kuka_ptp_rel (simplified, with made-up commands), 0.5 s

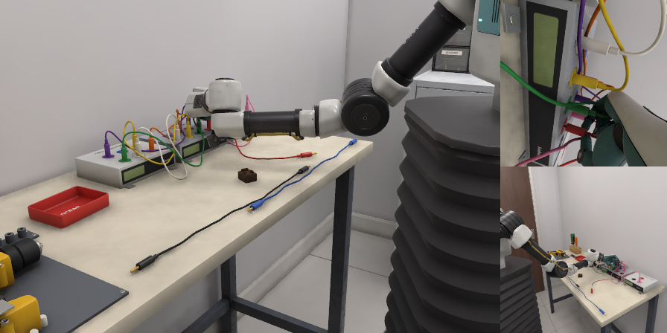R joints 29 16 57 -55 -57 10, 547 -540 76, -22 -87 -45, 96 -26 4, 0, tips 13 36 105, 19 55 109, 7 44 67, -10 40 60, -21 39 54. Torso joints 362. Base. Camera 376 741 390, 5 -94 -33, -100 -5 -1

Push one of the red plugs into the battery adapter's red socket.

PTP_REL {A1 0.05, A2 0.17, A3 1.80, A4 0.38, A5 -0.71, A6 -1.21}
SET_middle({middle_x 0.0, middle_y 0.1, middle_z -2.4})
SET_ring({ring_x 0.1, ring_y 0.7, ring_z -1.2})
SET_little({little_x -0.6, little_y 1.5, little_z -2.0})
